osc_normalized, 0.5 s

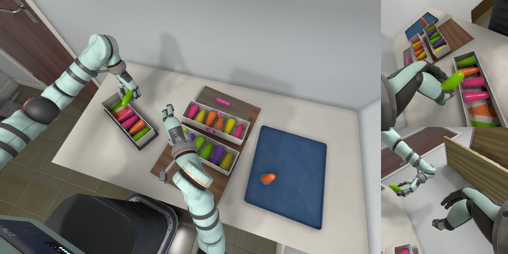R 504 -117 296, 59 41 -69, 44 55 71, 38, tips 13 14 104, 18 64 105, 3 65 105. L 573 146 172, -22 29 -93, -7 95 31, 24, tips 12 -21 104, 17 -56 105, 3 -58 105. Base. Camera 317 -292 760, 36 22 -91, 43 -90 -5

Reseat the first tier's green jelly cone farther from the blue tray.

[0.050, 0.120, -0.052, 0.069, -0.111, 0.105, 0.04, 0.000, 0.000, 0.000, 0.000, 0.000, 0.000, 0.000, 0.000, 0.000, 0.023, -0.438, 0.163, -0.250, 0.173, 0.463, 0.77, 0.000, 0.000, 0.000, 0.000, 0.000, 0.000, 0.000, 0.000, 0.000, 0.000, 0.000, 0.000]
